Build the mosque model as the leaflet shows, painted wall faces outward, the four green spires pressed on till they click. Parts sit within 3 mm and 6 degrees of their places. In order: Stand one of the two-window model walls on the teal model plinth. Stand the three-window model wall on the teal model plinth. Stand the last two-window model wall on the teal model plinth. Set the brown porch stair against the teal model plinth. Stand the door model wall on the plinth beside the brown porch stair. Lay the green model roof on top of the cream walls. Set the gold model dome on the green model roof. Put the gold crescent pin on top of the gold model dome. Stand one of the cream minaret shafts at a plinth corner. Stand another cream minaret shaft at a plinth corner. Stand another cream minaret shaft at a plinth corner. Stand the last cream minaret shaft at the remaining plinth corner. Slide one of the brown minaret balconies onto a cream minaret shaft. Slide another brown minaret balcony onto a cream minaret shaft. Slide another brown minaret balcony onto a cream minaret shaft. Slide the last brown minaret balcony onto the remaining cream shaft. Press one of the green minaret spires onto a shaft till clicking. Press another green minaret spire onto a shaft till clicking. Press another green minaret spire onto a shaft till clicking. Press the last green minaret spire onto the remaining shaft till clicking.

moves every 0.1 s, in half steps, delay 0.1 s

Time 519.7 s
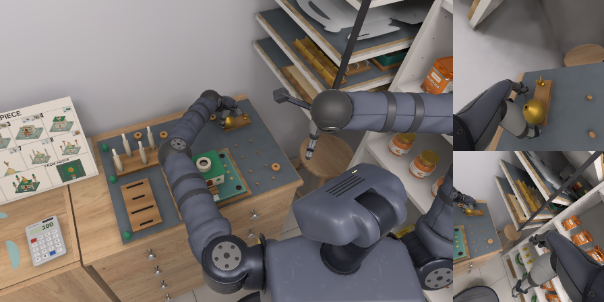C552 R557657386500600500547500588096t515488623i521606624m504606625r487607622l472604602e626612356 L506754490502600505454505411069t515495624i524411626m507411626r490459566l478461559e468688394

L500510500
hold
hold
Lt500495500i500503500m500504500
Lm500505500
Lt500495500i500504500m500505500
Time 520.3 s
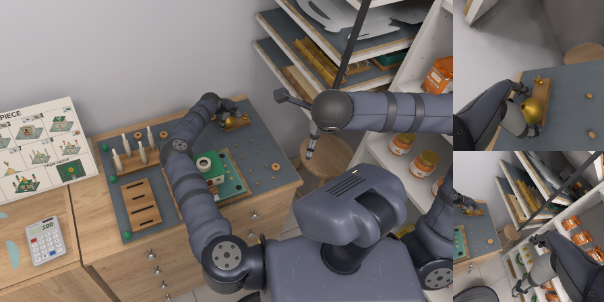C552 R557657386500600500547500588096t515488623i521606624m504606625r487607622l472604602e626612356 L506755490502600505454505411062t515491624i524414626m507415626r490459566l478461559e469689394

Lt500495500i500504500m500505500
Lt500495500i500504500m500505500
Lt500496500i500504500m500505500
Lt500501500i500505500m500506500
Li500505500m500500499
Li500506499
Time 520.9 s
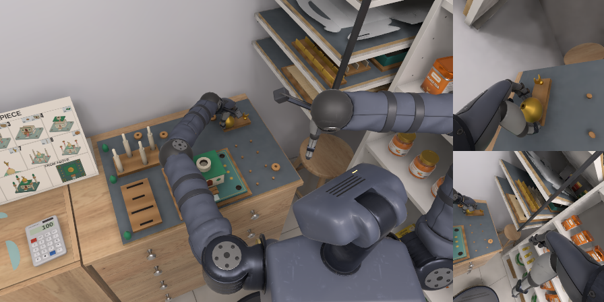C552 R557657386500600500547500588096t515488623i521606624m504606625r487607622l472604602e626612356 L506755491502600505454505411054t515490624i524421626m507420625r490459566l478461559e469689394

Li500506500
Lt500493500i499503500m500504500
Lt501486499i499505499m500508499r500500497l501500498
L499498498t501480497i499508498m500509498
L500484500t501482498r500500497l501500497
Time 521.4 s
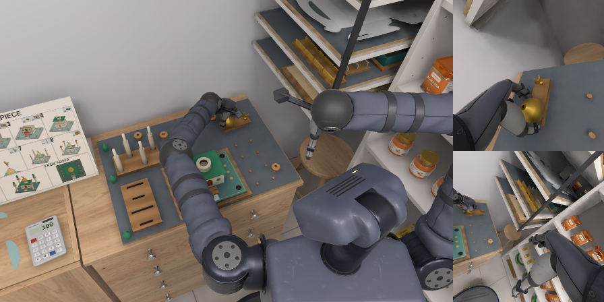C552 R557657386500600500547500588096t515488623i521606624m504606625r487607622l472604602e626612356 L506755490502600505454505411050t515487624i524422625m507422625r490460563l479461557e468689394

L499468498t501482498i499510499m499509499r500500497
L497446490m499510498l500500498
L494430478r500500497l500500498
L486422456e449438467
L477426433r500499497l500499498e433434452
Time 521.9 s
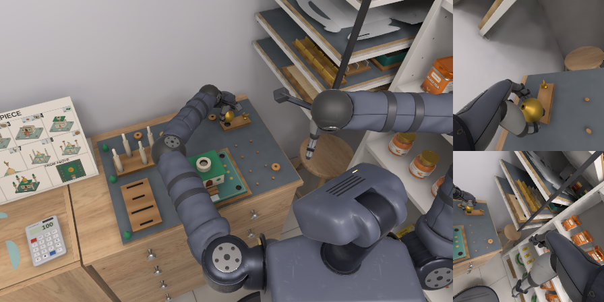C552 R557657386500600500547500588096t515488623i521606624m504606625r487607622l472604602e626612356 L504741486502600505455505411049t515487624i524423626m506422625r490460560l479461554e461679390

L473438415e426438438
L469454404
L467468398497500499500r500499498l500499498
L466474397
L468480396
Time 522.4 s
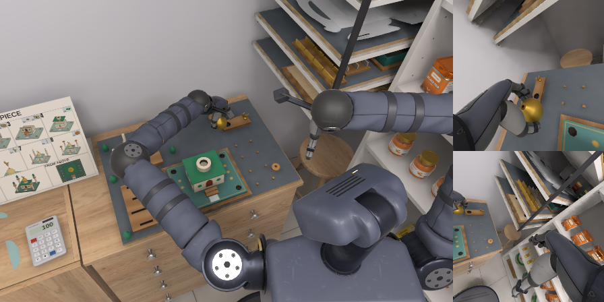C552 R557657386500600500547500588096t515488623i521606624m504606625r487607622l472604602e626612356 L496728460502600505455506411049t515487624i524423626m506422625r490458557l478459551e441668370

L467484394498500501500t500482498r499499499e441496413
L467486394e446502411
L468486396
L469490402
L470496415
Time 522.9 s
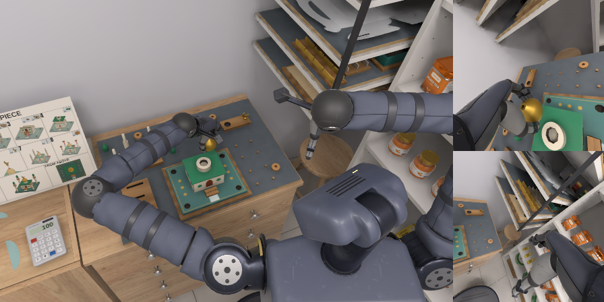C552 R557657386500600500547500588096t515488623i521606624m504606625r487607622l472604602e626612356 L487725432502600505455506411049t515487624i524423626m506422625r490457556l478459551e426671345

L481510447
L494524478
L501520497
L501508502
hold
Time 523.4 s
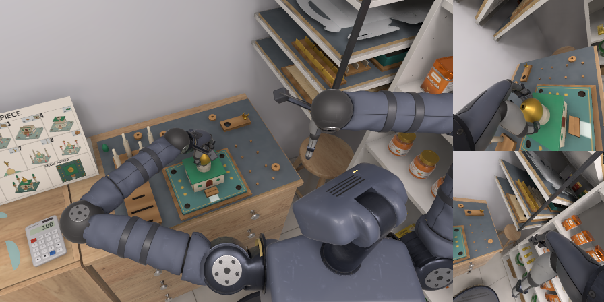C552 R557657386500600500547500588096t515488623i521606624m504606625r487607622l472604602e626612356 L485728425502600504455505411049t515487624i524423626m506422625r490457556l478459551e423676339

hold
hold
hold
hold
L500502500501500497500
L502506499503500496500
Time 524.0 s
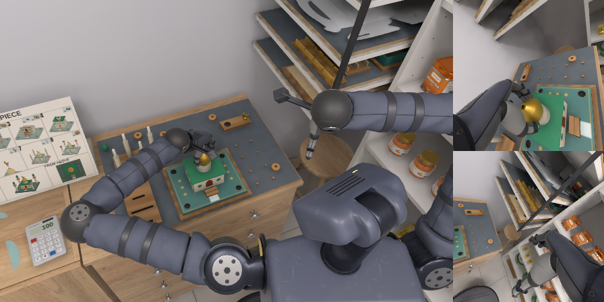C552 R557657386500600500547500588096t515488623i521606624m504606625r487607622l472604602e626612356 L485728425503600505455505411049t515487624i524423626m506422625r490457556l478459551e423676338

L502508499503500496500
L500510500
L500510500
L500510500
L500510500
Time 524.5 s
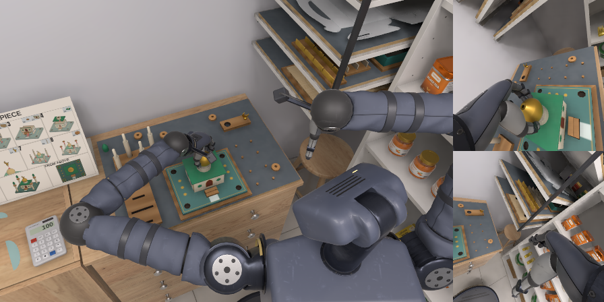C552 R557657386500600500547500588096t515488623i521606624m504606625r487607622l472604602e626612356 L485731425504600506455507411049t515487624i524423626m506422625r490457556l478459551e423677338

L500510500
L500506500
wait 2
Lt501487498i499506499m501507498
Lt500496500i500502500m500502500
Lt500501500i500499500m500499500
Lt500502500i500498500m499498500
Lt500503500i500496500m500497500
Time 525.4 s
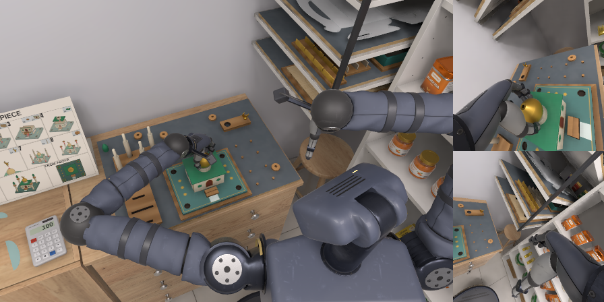C552 R557657386500600500547500588096t515488623i521606624m504606625r487607622l472604602e626612356 L485732425504600506455507411056t515491624i524420626m506419625r490457556l478459551e423677338

Lt500504500i500495500m500495500r500500501
Lt500506500i500491500m500492500r500502503l501502503
Lt500504500m500493500r500502506l501502505
Lr500501504
Lt501500500i499499500r500500502
L500496500t500499500r500500502l500500502
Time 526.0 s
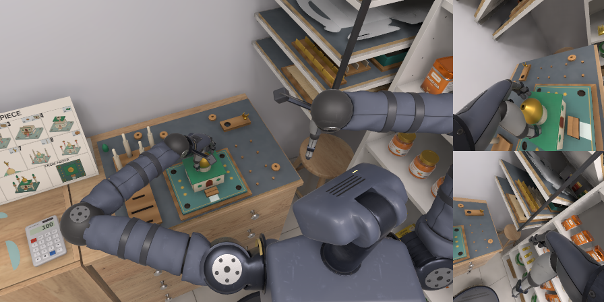C552 R557657386500600500547500588096t515488623i521606624m504606625r487607622l472604602e626612356 L485732425504600506455507411069t515495624i524412626m506412625r490459561l479461556e423677338

L500480500m501500500
L500456500t500495500i500504500m501505500r500500504l500500503
L503430501t500488500i500511500m500512500
L505412506500498500500m500512500
L514410524499492498500t500489500i500511500m500512500
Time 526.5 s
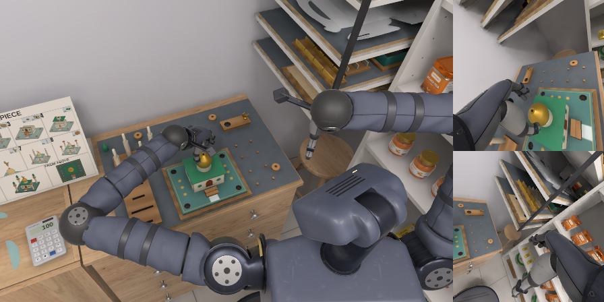C552 R557657386500600500547500588096t515488623i521606624m504606625r487607622l472604602e626612356 L486718426504600506456508411049t515485625i523421626m506422625r490459566l478461559e423675338

L526428545498484496500t500490500i500512500m500512500
L537476569498476496500t500491500i500513500m500512500
L545522585498472496500t500490500i500507500m500506500
L548544590497470495500t500500499i500502499m500501499
L548546590499470494500t500495499i500505499m500504499r500500499e558476590
